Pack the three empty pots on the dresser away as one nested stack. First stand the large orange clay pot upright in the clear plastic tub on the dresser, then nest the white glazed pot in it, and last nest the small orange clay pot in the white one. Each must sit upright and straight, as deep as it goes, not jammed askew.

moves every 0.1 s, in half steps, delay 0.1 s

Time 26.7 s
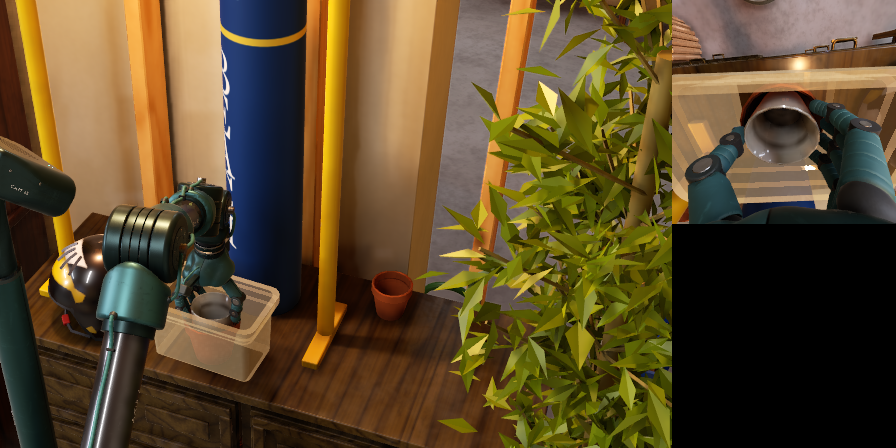C537 R449825612498600500408498538088t500444644i535539647m512553646r488549647l465539647

Rt500496501i500507500m500498500r500499500l500506500
R500486500t500502500i500504500m500498500r500499500l500504500
R500468500t500501500i500504500m500501500r500501500l500504500
R501440498t500496500i500508500m500508500r500507500l500508500
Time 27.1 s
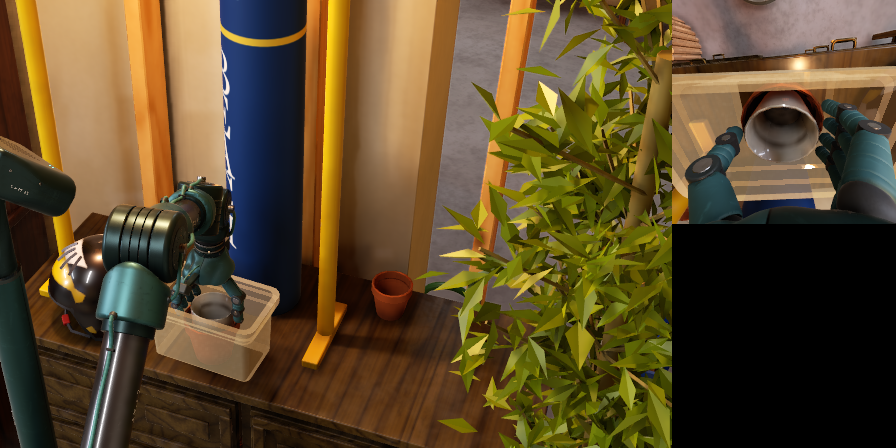C537 R449823612498600500408498538096t500440644i535551647m512555646r488553647l465551647

R504422497t500492500i500511500m500510500r500510500l500510500
R519422491i500510500m500509500r500510500l500510500
R538440485503500499500t500494500m500505500r500505500
R566462471505500498500t500497500m500501500
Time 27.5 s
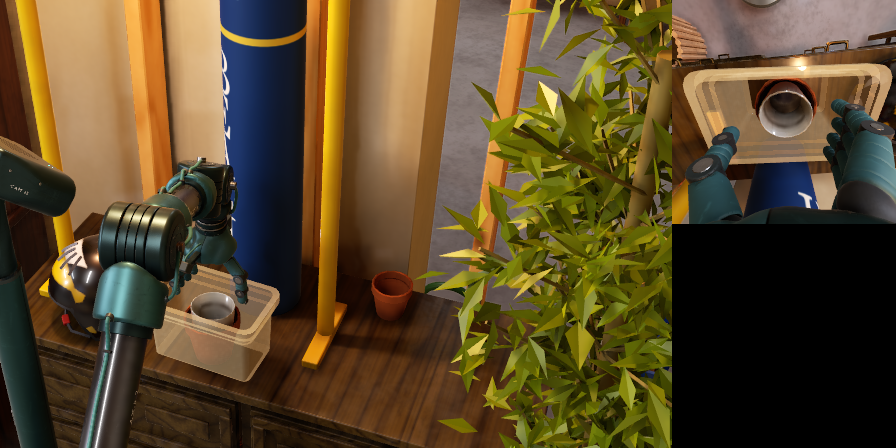C537 R451809611498600500408498538113t500434644i535563647m512567647r488564647l465563647

R588482462508498497500t500499500m500499500
R604494458511498496500t500501500m500498500
R608498458513496495500m500498500
R611502461513496495500
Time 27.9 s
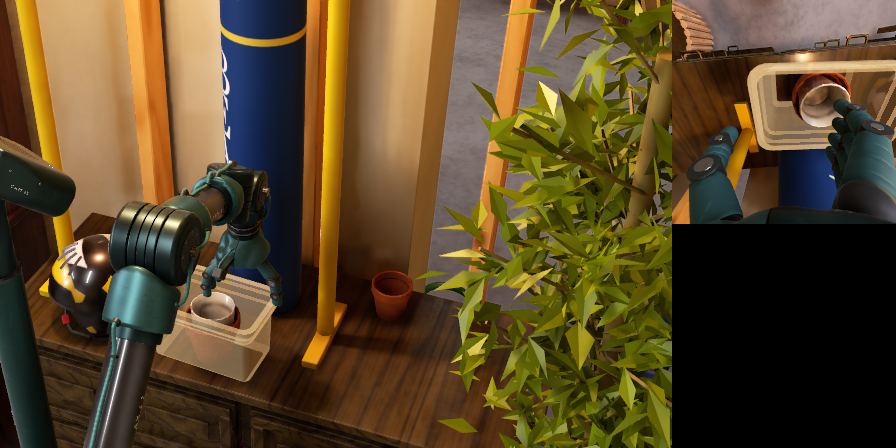C537 R469805604500600507407497537114t500433644i535564647m512566647r488565647l465564647

R611502466514496493500
R611506470514496493500
R614508474517496492500
R613512480517496492500
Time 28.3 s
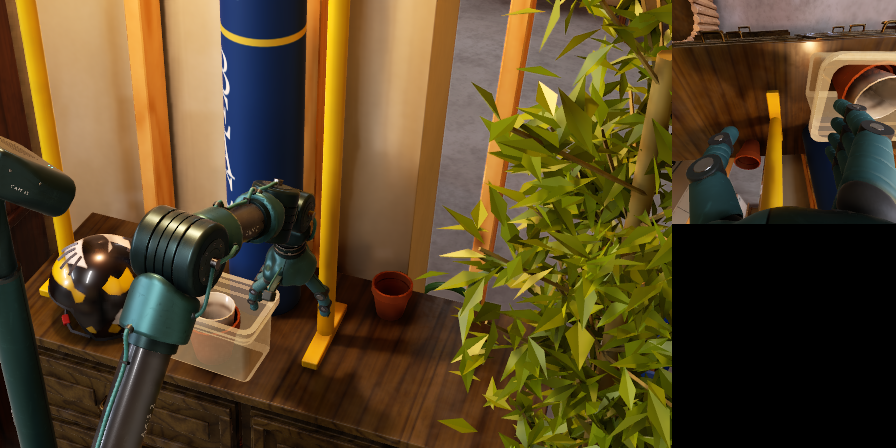C537 R493806597503598517406497534113t500433644i535564647m512565647r488565647l465564647

R614512487519496493500
R614518496519496493500
R616522503519496493500
R608526520519496493500
